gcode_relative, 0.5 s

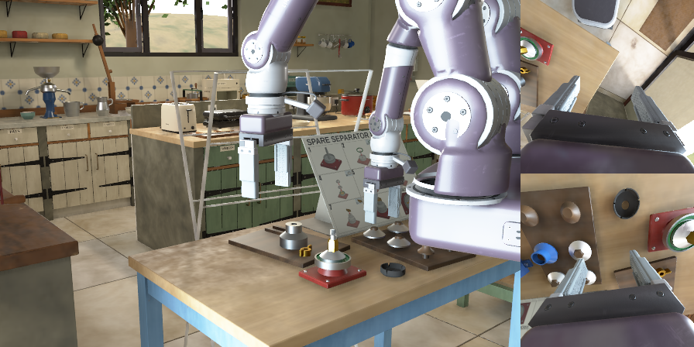R 344 -300 952, 0 1 -100, 30 95 1, 78. L 381 163 1111, 0 0 -100, 0 100 0, 94. Base. Camera -114 940 1315, 54 -82 -20, -84 -55 -1

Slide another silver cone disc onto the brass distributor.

T1 G91 G1 X-19.8 Y-58.9 Z-54.6 A0.1 B-0.1 C-1.3 S77.6
T2 G91 G1 X0.1 Y-1.0 Z0.1
